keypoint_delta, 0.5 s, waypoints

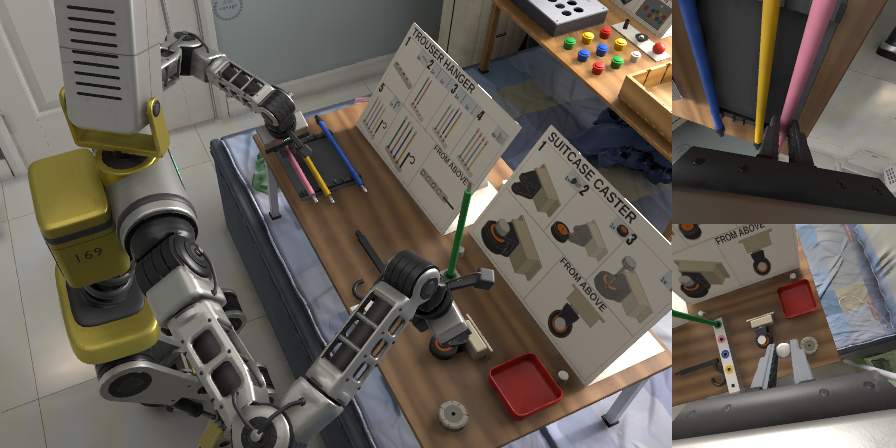R 197 929 577, 44 88 16, 34 0 -94, 19. L -118 1110 1187, 4 93 36, -90 19 -39, 13. Base. Camera 1455, 0 76 65, 100 0 0

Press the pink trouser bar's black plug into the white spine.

R500500500506500482494500517 L532428466528508456506514445 B500500500
